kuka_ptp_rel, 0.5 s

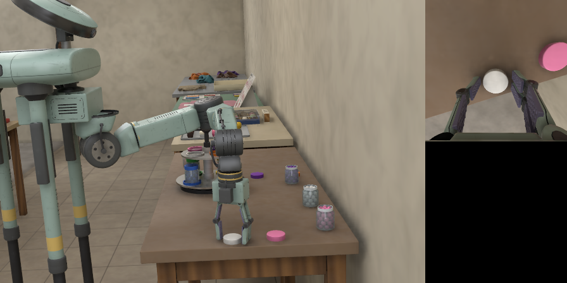R joints -23 102 91 111 -101 -85 23, 614 -252 20, 0 0 -100, 94 -35 0, 62. Torso joints 619. Base. Camera 609 -1578 539, -3 98 -20, 100 2 -5

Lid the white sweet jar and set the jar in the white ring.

PTP_REL {A1 -0.02, A2 -0.05, A3 0.00, A4 0.03, A5 0.02, A6 -0.01, A7 -0.01}
GRIP(15.4)
